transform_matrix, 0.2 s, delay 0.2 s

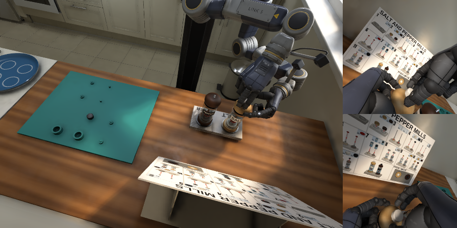R 506 232 1034, 0 0 -100, 86 -51 0, 34, tips 15 22 125, 24 71 125, 7 72 126, -10 41 61, -21 39 56. L 503 237 1003, 24 -95 -21, -97 -25 0, 33, tips 14 -14 124, 15 -79 125, 6 -45 63, -10 -43 56, -22 -42 51. Base. Camera 928 48 1463, -57 -8 -82, -24 97 7
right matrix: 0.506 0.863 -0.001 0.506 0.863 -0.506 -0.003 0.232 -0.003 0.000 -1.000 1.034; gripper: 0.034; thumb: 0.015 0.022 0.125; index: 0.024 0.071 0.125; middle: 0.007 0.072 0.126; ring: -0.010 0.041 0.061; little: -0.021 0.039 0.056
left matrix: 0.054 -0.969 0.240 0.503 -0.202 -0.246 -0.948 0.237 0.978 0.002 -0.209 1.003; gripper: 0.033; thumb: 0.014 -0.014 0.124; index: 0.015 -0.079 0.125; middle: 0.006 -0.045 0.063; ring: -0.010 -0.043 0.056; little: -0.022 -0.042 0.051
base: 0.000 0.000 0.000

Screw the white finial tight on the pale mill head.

right matrix: 0.503 0.864 -0.001 0.505 0.864 -0.503 -0.002 0.232 -0.002 0.000 -1.000 1.060; index: 0.024 0.070 0.125; ring: -0.010 0.040 0.065; little: -0.021 0.039 0.060
left matrix: 0.054 -0.969 0.241 0.503 -0.203 -0.247 -0.947 0.238 0.978 0.002 -0.210 1.003; gripper: 0.019; thumb: 0.015 -0.044 0.117; index: 0.018 -0.049 0.118; little: -0.021 -0.041 0.051
